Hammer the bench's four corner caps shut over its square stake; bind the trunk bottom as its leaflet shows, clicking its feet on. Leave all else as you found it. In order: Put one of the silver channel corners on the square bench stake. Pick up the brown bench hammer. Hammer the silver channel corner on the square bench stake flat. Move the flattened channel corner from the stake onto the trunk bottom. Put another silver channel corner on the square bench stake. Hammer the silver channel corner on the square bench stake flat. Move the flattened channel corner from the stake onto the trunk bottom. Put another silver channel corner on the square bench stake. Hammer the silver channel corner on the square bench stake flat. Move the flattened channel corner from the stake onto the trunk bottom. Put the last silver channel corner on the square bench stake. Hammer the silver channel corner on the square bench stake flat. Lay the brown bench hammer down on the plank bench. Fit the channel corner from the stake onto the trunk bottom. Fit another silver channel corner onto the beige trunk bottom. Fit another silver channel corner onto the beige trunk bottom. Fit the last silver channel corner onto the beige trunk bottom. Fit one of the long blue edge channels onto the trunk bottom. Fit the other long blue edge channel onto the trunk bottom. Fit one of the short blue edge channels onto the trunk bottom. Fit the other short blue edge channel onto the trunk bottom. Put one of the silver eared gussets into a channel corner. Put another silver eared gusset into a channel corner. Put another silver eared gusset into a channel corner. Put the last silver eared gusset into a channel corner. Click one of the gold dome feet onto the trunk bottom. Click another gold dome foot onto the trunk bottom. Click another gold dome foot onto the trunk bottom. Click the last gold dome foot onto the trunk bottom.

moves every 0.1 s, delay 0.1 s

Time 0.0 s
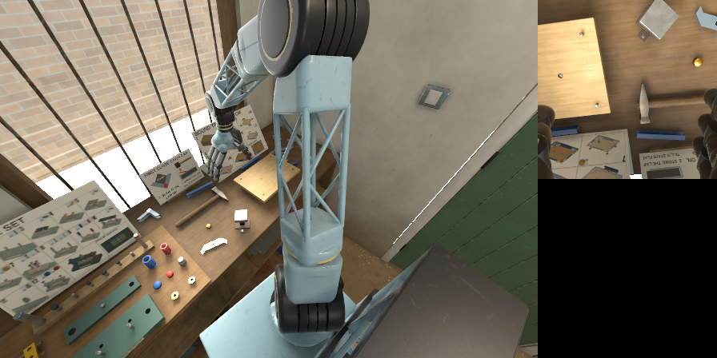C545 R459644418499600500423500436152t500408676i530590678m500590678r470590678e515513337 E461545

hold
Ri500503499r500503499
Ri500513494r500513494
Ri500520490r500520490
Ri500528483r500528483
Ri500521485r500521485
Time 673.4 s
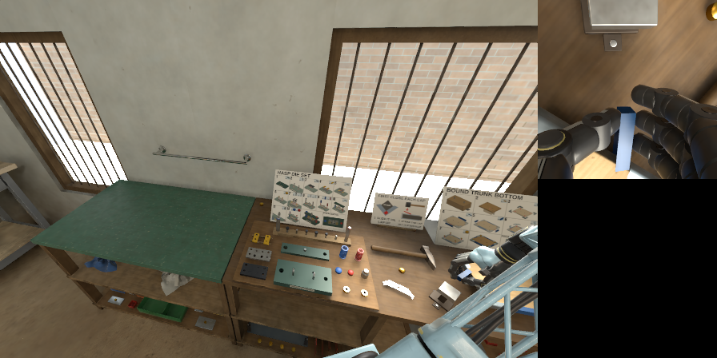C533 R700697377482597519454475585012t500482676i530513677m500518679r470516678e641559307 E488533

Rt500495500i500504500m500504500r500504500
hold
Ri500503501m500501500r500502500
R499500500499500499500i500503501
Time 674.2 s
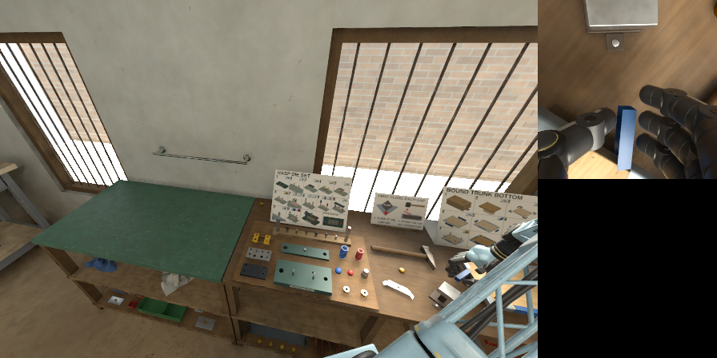C533 R699698377490599510454486587026t500475676i530523678m500524678r470523678e635556316 E488533

R493502501490511492500i500501500
R490501500495519496500
R491501499499525498500
R492501502500526499500
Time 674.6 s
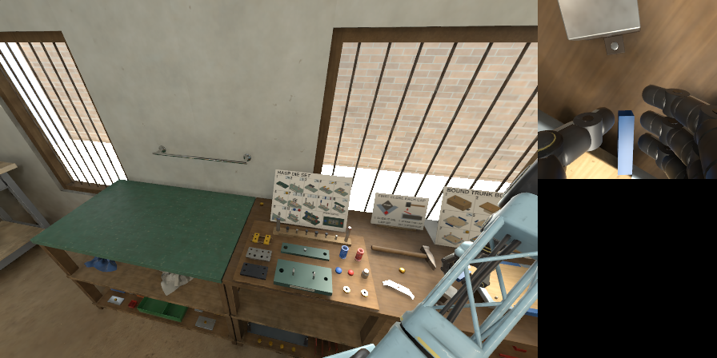C533 R696699377500600500470500595028t500474676i530524678m500524678r470525678e626554326 E488533

R494501505500526500500
R497501506499526500500
R500500508499526500500
R502500509500525500500
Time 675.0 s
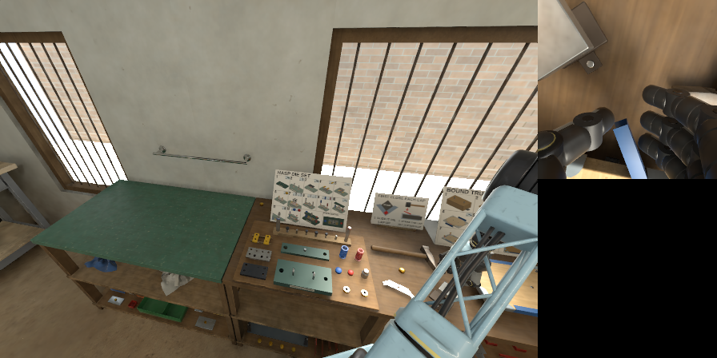C533 R695700379500600500508500600028t500474676i530524678m500524678r470525678e623554332 E488533

R504499506500519500500
R505499502500509500500
R505498495500494500500
R505497489500481500500
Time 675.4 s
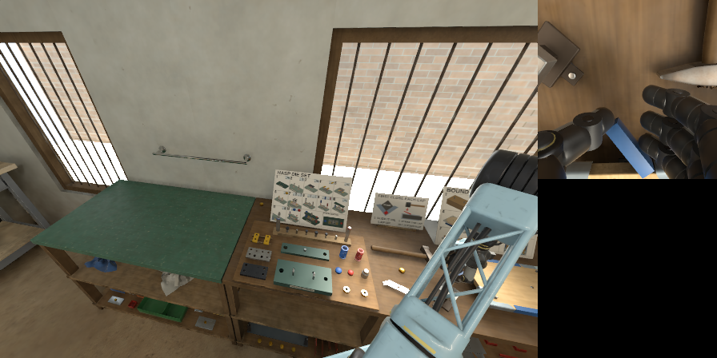C533 R696699381500600500529500596028t500473676i530524678m500524678r470525678e623555333 E488533

R506496486500475500500
R507497487500474500500
R508497488500474500500
R508497489500477500500
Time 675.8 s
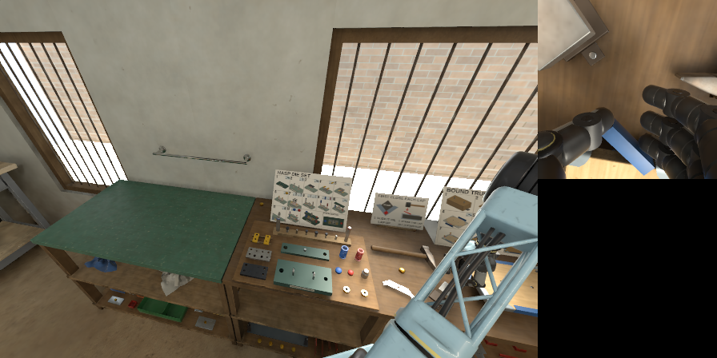C533 R699698376500600499494501600028t500473676i530524678m500524678r470525678e626554326 E488533

R506498493500494500500
R503499498500512500500
R501500502500518500500
R500500502500515500500
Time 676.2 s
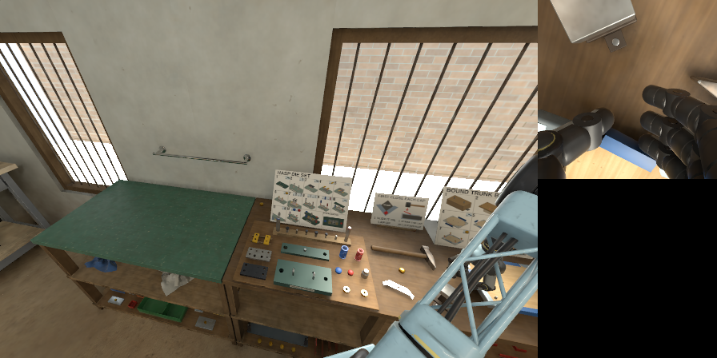C533 R701698374500600500492500600028t500473676i530524678m500524678r470525678e627554326 E488533

R501500501500509500500
R500500501
R495496501
R491490502r500499500
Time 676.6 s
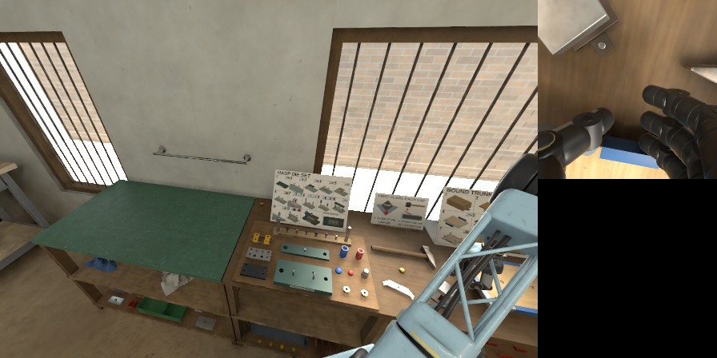C533 R701698374500600500503500600028t500473676i530524678m500524678r470525678e626554327 E488533

R495482502
R504478501
R518482500
R529487501
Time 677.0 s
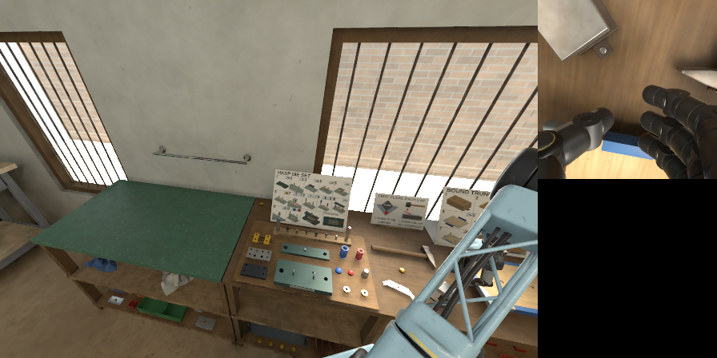C533 R700691375500600500503500600028t500473676i530524678m500524678r470525678e624551326 E488533

R535490502
R535491501
R531491501
R525493501
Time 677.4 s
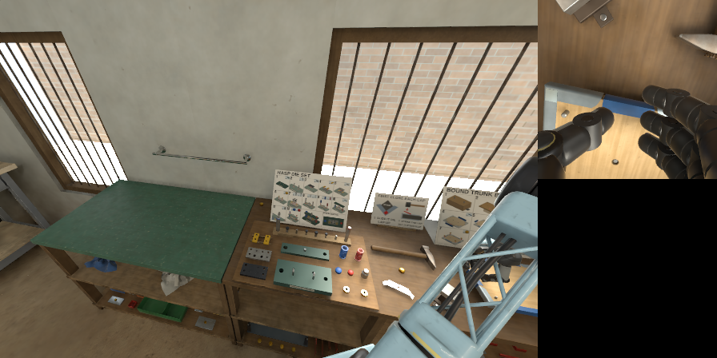C533 R713687375499600499503501600028t500473676i530524678m500524678r470524678e629556325 E488533

R515495501
hold
hold
R500500500
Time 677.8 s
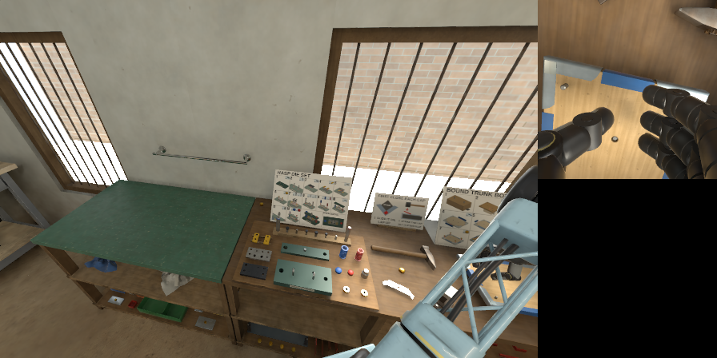C533 R720684376499600500503500600028t500473676i530524678m500524678r470524678e632560325 E488533

Ri500501500r500501500
Rt500491503i500515503m500510503r500514503
Rt500469507i500547504m500531506r500547504
Rt500448504i500575493m500546504r500575493
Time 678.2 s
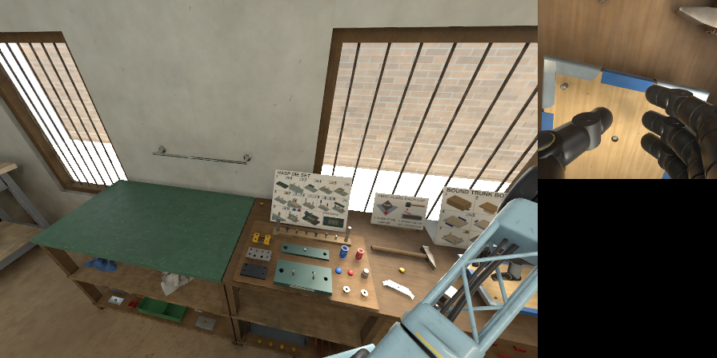C533 R720685376500600500503500600038t500469678i530533681m500530680r470533680e632560325 E488533

Rt500444497i500579478m500554497r500579478
Rt500463494i500555475m500538494r500555475
Rt500479494
Rt500489496r500510492
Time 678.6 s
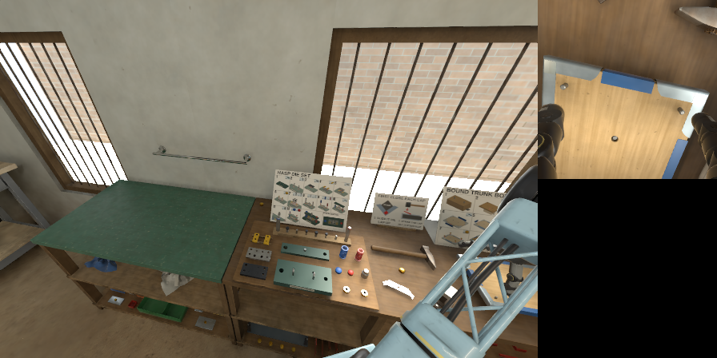C533 R720684376500600500503500600152t500412678i530621660m500588679r470621660e632560325 E488533

Rt500494497i500504497
R499498500t500500499m500499500
R494492500500501500500t500505499m500495500r500501499
R487485500500502500500t500508500m500492500
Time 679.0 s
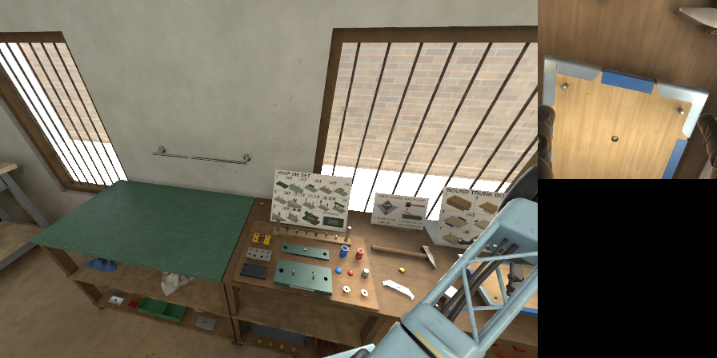C533 R719684376500600500503500600152t500409676i530624658m500589678r470624658e632560325 E488533

R477486499500503500500t500509499m500490499
R470492499500504500500t500510499m500490499
R466498499500504500500t500509500m500490500
R465498500500505500500t500508500m500490500
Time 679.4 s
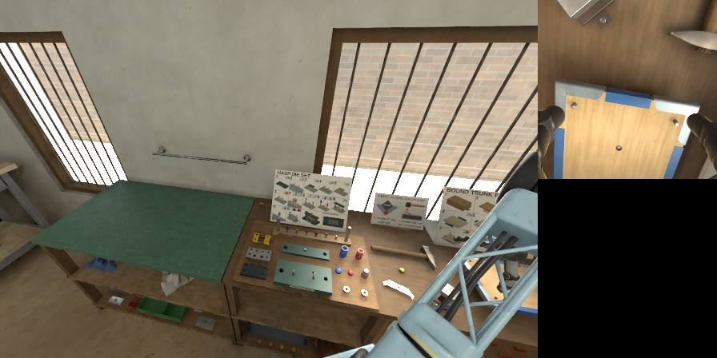C533 R708680375500600500508500600130t500422676i530625657m500575678r470623658e624550324 E488533

R465499499500506500500t500507500m500490500
R465499499500506501500t500506500m500489500
R465500499499506501500t500507499m500489500
R466499500499506500500t500507499m500489500
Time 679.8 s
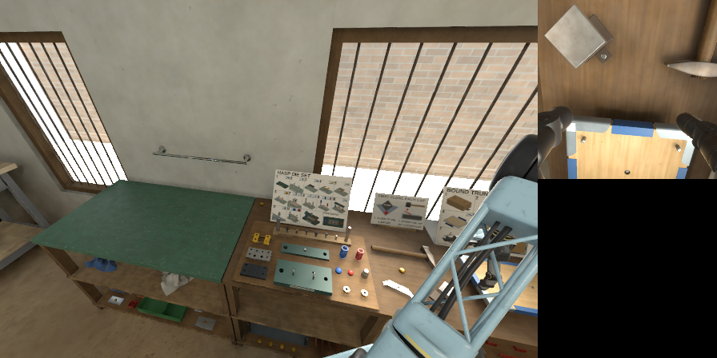C533 R694680375500600500517500599109t500430676i530625657m500561678r470623658e615542324 E488533

R465500500500506500500t500508500m500489500
R465499499500506500500t500508500m500489500
R466499498500506501500t500509500m500488495
R466500500500506501500t500509500m500488490
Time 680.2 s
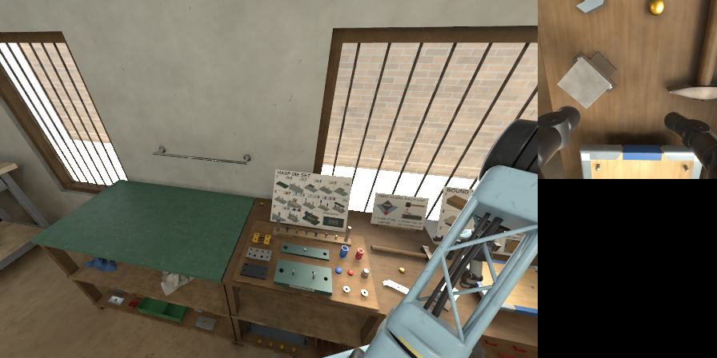C533 R681679375501600500524500597089t500437676i530625657m500550678r470623658e608537324 E488533

R466500499500507501500t500510500m500489486
R465500499499507500500t500509500m500490487
R465499500499506500500t500509498m500496493
R465500500500506500500t500510493m500497497
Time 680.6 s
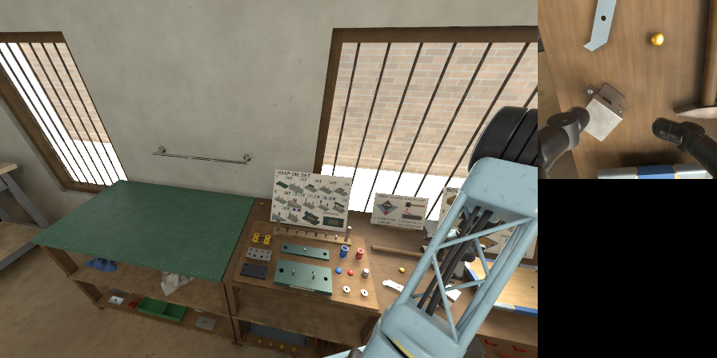C533 R665680374500600500535500594062t500449676i530625657m500534661r470623658e598531324 E488533

R466500499500506501500t500511488m500499499
R465501499500506501500t500511484
R465503500500506500500t500505491
R466506499500506500500t500502495
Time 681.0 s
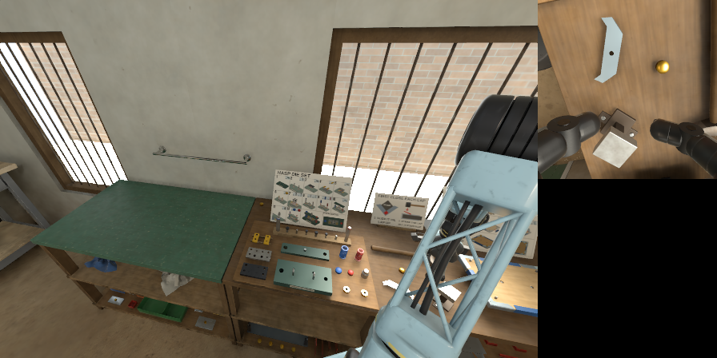C533 R651680374500600500543500590047t500463661i530625657m500533660r470623658e590527323 E488533

R468511499500505500500t500501497
R471516499499505501500t500502498
R475522500499504501500t500500502m500498499
R481526500500504500500t500501503i500497503m500495498r500499500
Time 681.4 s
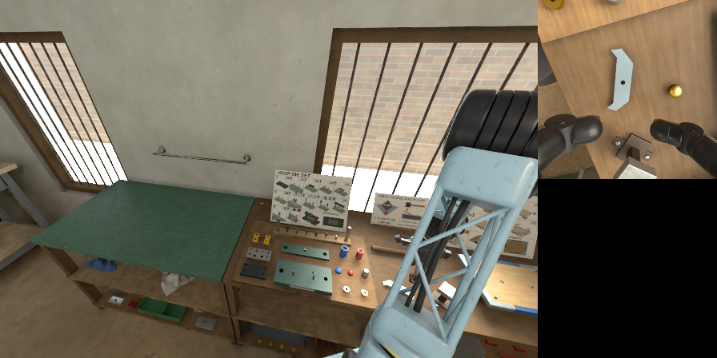C533 R639686373500600500550500587045t500464658i530625657m500532660r470623658e586526326 E488533

R486530499t500501500i500501500m500501500r500502498
R492532499i500499501m500498500r500502498
R496531499500501500500i500501499m500503501r500503497
R499526500r500505496
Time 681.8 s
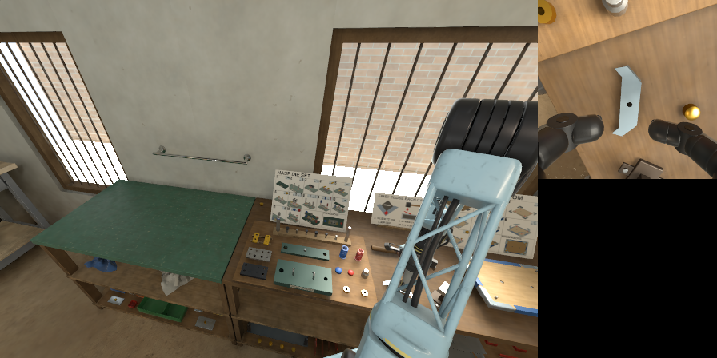C533 R635699373500600500552500586043t500465658i530623659m500531660r470621661e589532332 E488533

R500514500
R500505500m500501500
hold
hold
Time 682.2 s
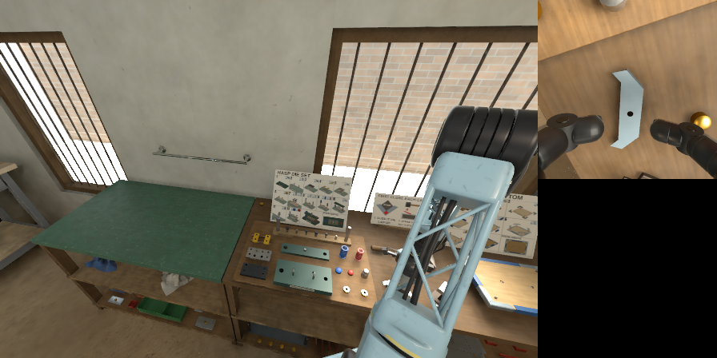C533 R635703373500600500552500585045t500465658i530623659m500533660r470623658e591534335 E488533

Rr500502498
hold
R502505500
R507514499
R508520499500501501500
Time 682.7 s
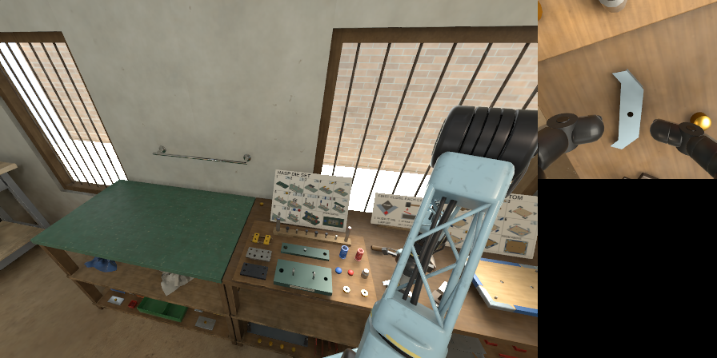C533 R635704373500600500552500585045t500465658i530623659m500533660r470623659e592534335 E488533

R506518499
R503513499
R501511500
R500509500
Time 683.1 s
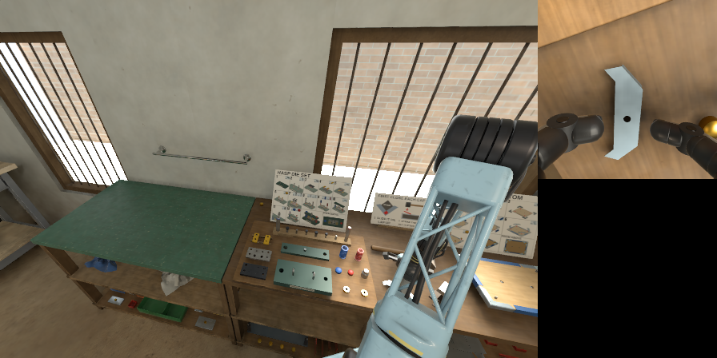C533 R638711373499600500553501585045t500465658i530623659m500533660r470623659e598540338 E488533

hold
Rt500505500m500497500r500502498
Rt500509500m500493500
Rt500512500m500490500
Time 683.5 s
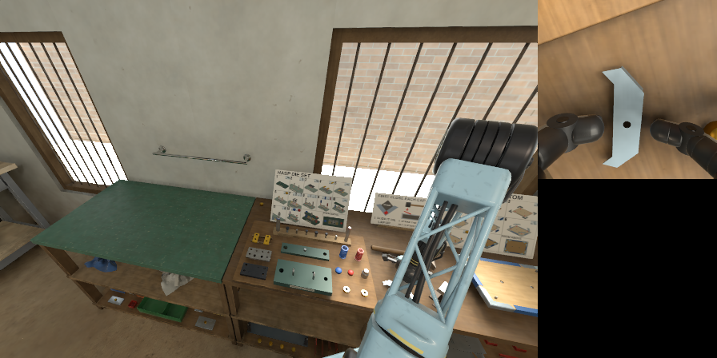C533 R638713373499600500553500585044t500466658i530623659m500532660r470623659e598541339 E488533

Rt500511500m500489500
Rt500502500i500502498m500497500
Rt500499499i500500499m500497499r500501499
Rt500499498i500496503m500496498r500497503
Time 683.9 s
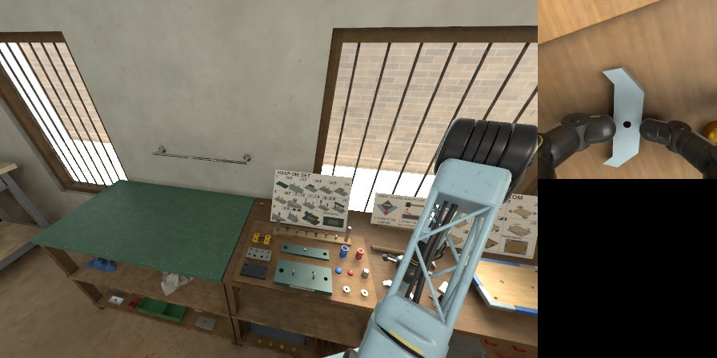C533 R638713373499600500553500585022t500477658i530623659m500522660r470622659e598541339 E488533

Rt500501498i500494505r500494505
Rt500500501i500506495m500500501r500504496
Rt500503501m500498501
Rt500504501
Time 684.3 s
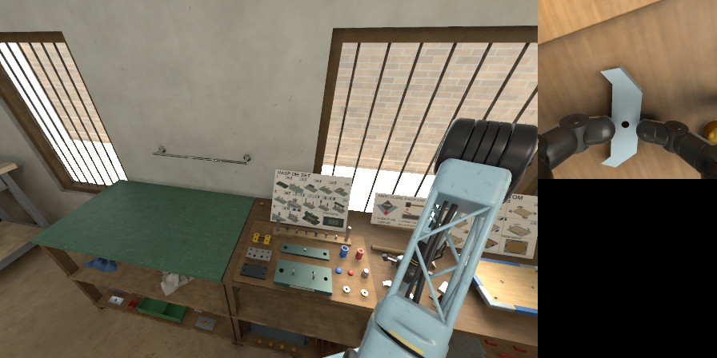C533 R637713373499600500553500585021t500476657i530619662m500519659r470620661e598541339 E488533

Rt500501500m500499500r500502498
Rt500502499i500497502m500496498r500494505
Ri500493506r500493506
Rt500503498i500493506m500495498r500492506
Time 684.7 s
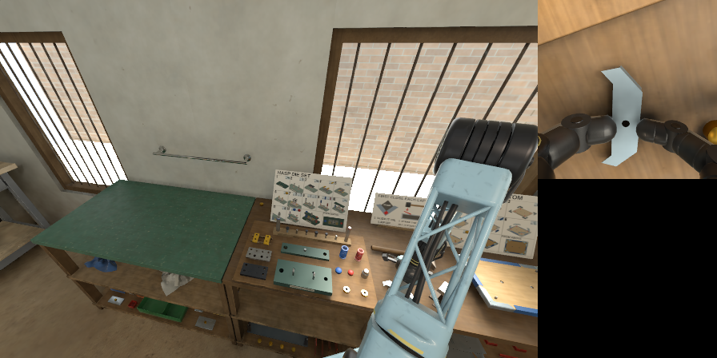C533 R638713373499600500553500585018t500477658i530623659m500519660r470623658e598541339 E488533

Rt500503499i500492506r500492506
Ri500493505r500492506
Ri500495504r500492505
R500499500i500493504r500492505
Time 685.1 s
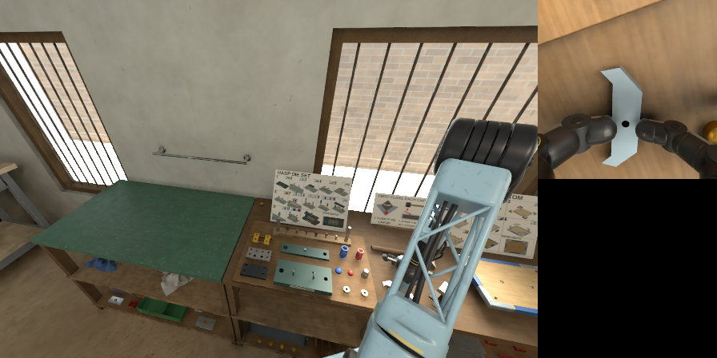C533 R638713373500600500553500585017t500478658i530613666m500518659r470612667e598541339 E488533

R500495500i500494504r500492505
R500492500i500497502r500492505
R500489500i500495503r500493504
R500484500i500497502
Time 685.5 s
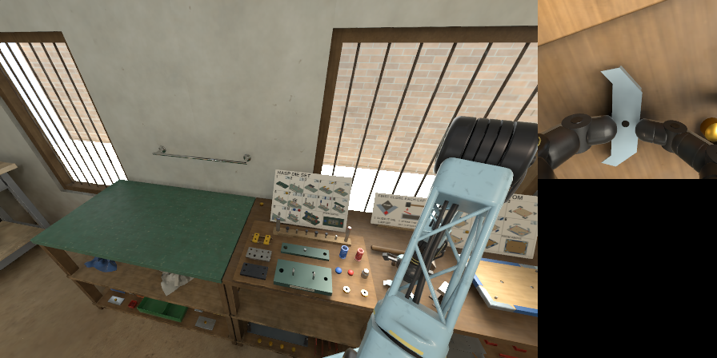C533 R638711373500600500553500585017t500478658i530608670m500518659r470604672e597539337 E488533

R500476500
R505466501500499500500
R513456503500497500500
R527456505500492500500
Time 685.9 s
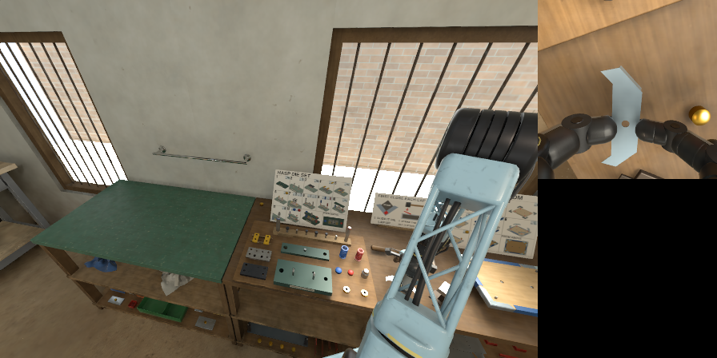C533 R638702373500600500552500585017t500478658i530605672m500518659r470601673e593534333 E488533

R542464508499486500500
R555478511499481500500
R562490512500479501500
R564497511500477501500
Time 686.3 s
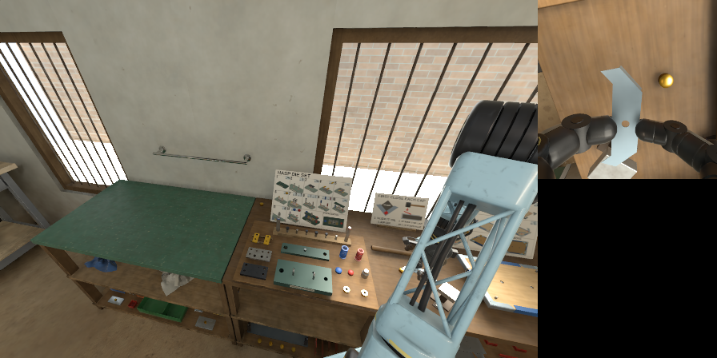C533 R657686377500600500532500595017t500478658i530605672m500518659r470601673e599533327 E488533

R564500512500476500500
R563501513500475499500
R563501512501475499500
R564500512501475500500
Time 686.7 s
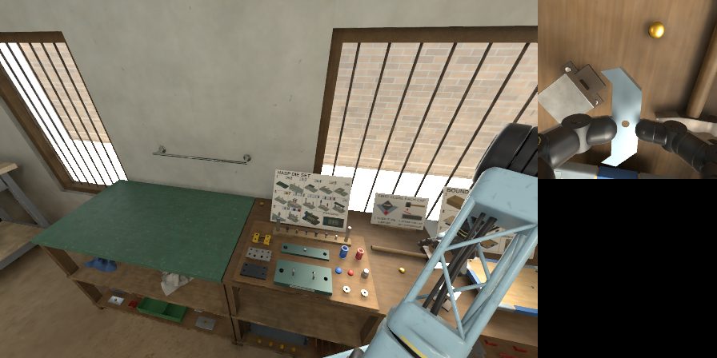C533 R683686382499600499498501600017t500478658i530605672m500518659r470601673e616545327 E488533

R564500512501476500500
R563501512501477499500
R562501512501478499500
R559502512501481499500
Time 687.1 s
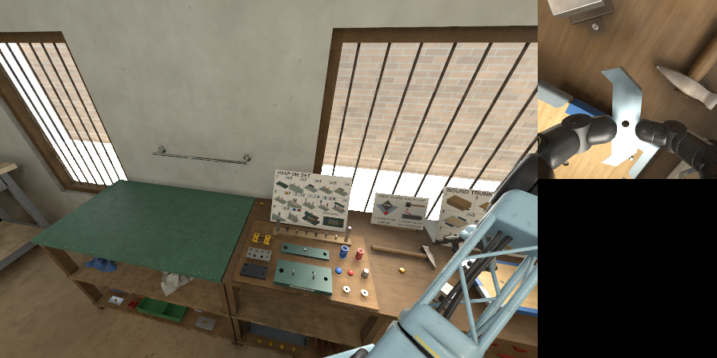C533 R706686387499600499468500595017t500478658i530605672m500518659r470601673e628557327 E488533

R554504511501485499500
R540508508500489499500
R523513504500493499500
R509513503
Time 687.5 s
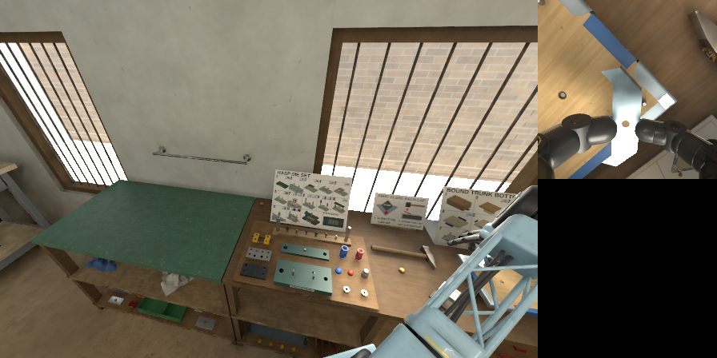C533 R729688391499600499446500584017t500478658i530605672m500518659r470601673e643578328 E488533

R502507501
hold
hold
hold
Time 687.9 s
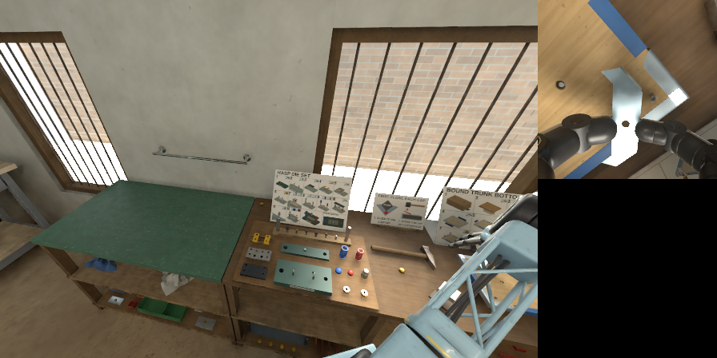C533 R730691392499600499445500583017t500478658i530605672m500518659r470601673e643580329 E488533

hold
R493501503500500499500
R486501505499500499500
R482501507498500499500
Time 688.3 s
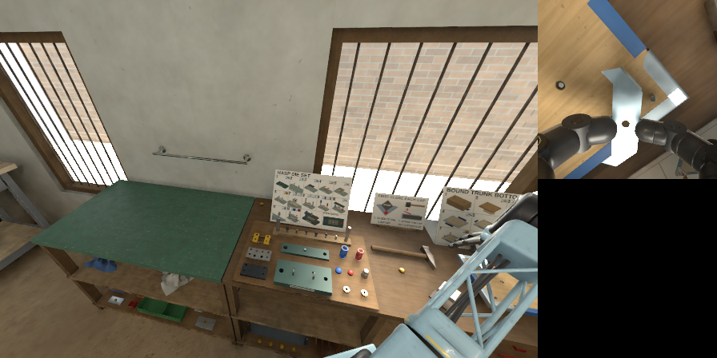C533 R728691393500600500445501583017t500478658i530605672m500518659r470601673e641577330 E488533

R483501506
R486502505499500499500
R489503503
R494505502499500500500
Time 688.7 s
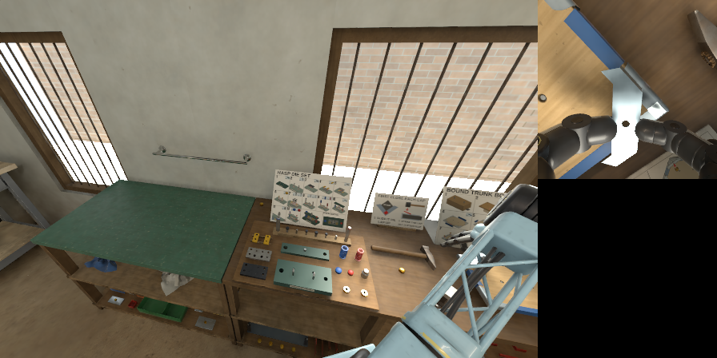C533 R722692395502600498445503583017t500478658i530605672m500518659r470601673e638574332 E488533

R499507500
R500507500
R500507500
R500506500
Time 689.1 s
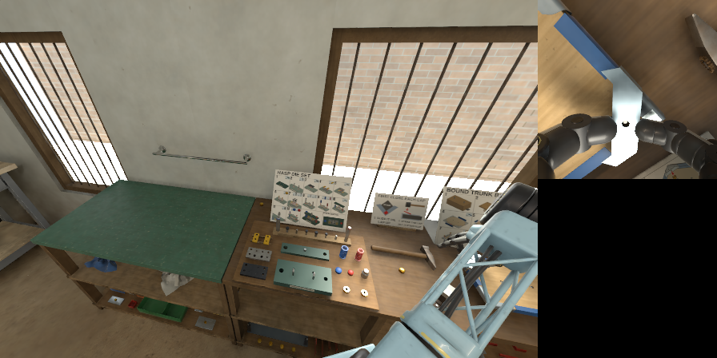C533 R721694395502600497445504583017t500478658i530605672m500518659r470601673e638575332 E488533

R500506500
hold
R499501500t500502499m500498500
Rt500501500m500499500
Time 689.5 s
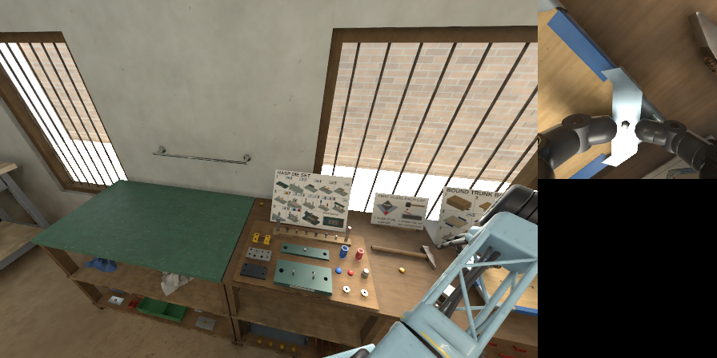C533 R721697395501600497445504583017t500478658i530605672m500518659r470601673e639577333 E488533

Rt500499500m500501500
hold
Rt500498500m500502500
Rt500498500m500502500
